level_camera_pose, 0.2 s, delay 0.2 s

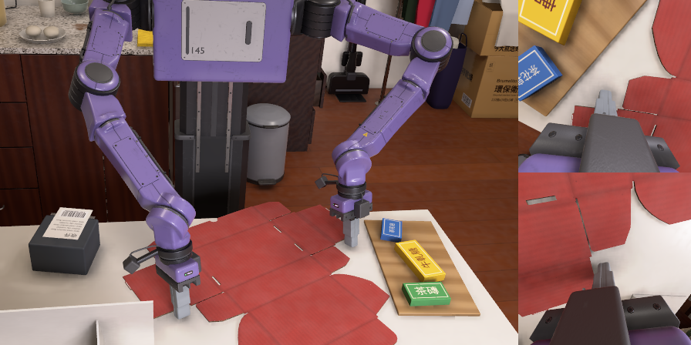R -95 858 887, 12 98 -17, 57 -21 -79, 0. L 285 857 1155, 12 98 -17, -81 0 -59, 0. Base. Camera 873, 4 51 86, 100 -7 0
R476715472512598483557479421000 L571714539512598483419500441000 B500500500

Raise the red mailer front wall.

R469715479511598482551479417000 L568714539511598482415500448000
